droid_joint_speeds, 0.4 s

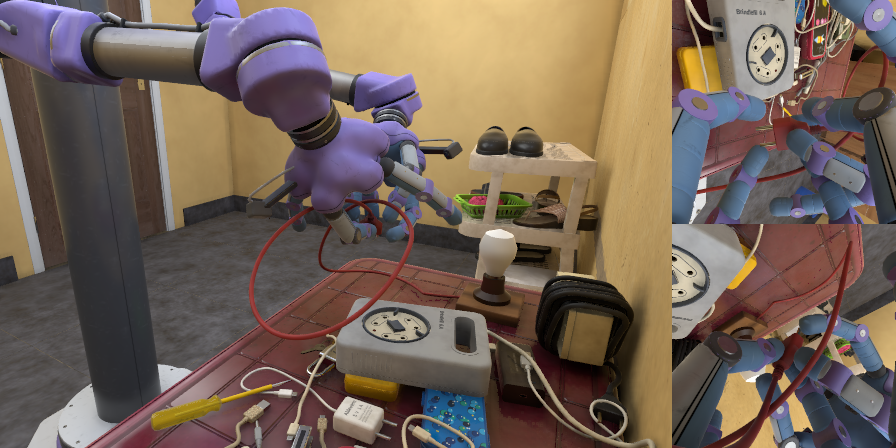R joints 24 -2 61 69 -93 -71, 651 -63 724, 14 66 -74, -11 75 65, 6, tips 0 -13 178, 117 0 176, 0 12 178, -118 0 176. L joints 27 -9 51 67 -84 158, 651 -40 717, 12 -75 -65, 75 -36 55, 54, tips 0 37 179, 37 0 179, 0 -37 179, -37 0 178. Camera 831 -609 893, -37 88 -29, 92 39 1

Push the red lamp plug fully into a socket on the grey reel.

[0.00, 0.00, 0.00, 0.00, 0.00, 0.00, 1.00, 0.000, -0.002, 0.002, -0.004, 0.000, 0.002, 0.000, 0.000, 0.000, 0.005, 0.000, 0.003, -0.08, 0.06, 0.24, 0.09, -0.19, 0.15, 0.67, 0.000, 0.014, -0.001, 0.015, 0.000, 0.000, 0.000, -0.015, 0.000, -0.014, 0.000, -0.001]
